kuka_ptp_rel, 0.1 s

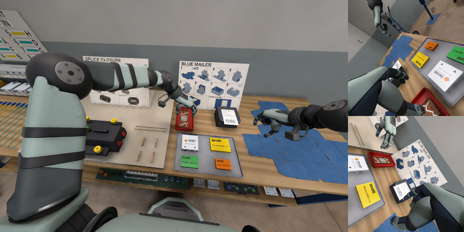R joints 170 70 39 126 66 -13 -54, 417 -297 220, -1 0 -100, 94 33 -1, 29, tips 13 11 104, 13 68 106, 5 36 62, -9 34 55. L joints 132 8 31 84 -12 -43 -68, 518 -9 162, 1 0 -100, 0 100 0, 63, tips 13 -1 104, 20 -77 106, 5 -77 105, -9 -34 56. Torso joints 675. Base. Head 6 49. Camera 131 6 585, 65 7 -75, 10 -99 0

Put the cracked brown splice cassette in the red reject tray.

R: GRIP(29.0)
L: PTP_REL {A1 0.03, A2 0.01, A3 0.00, A4 0.05, A5 0.00, A6 0.03, A7 0.00}
L: GRIP(62.4)
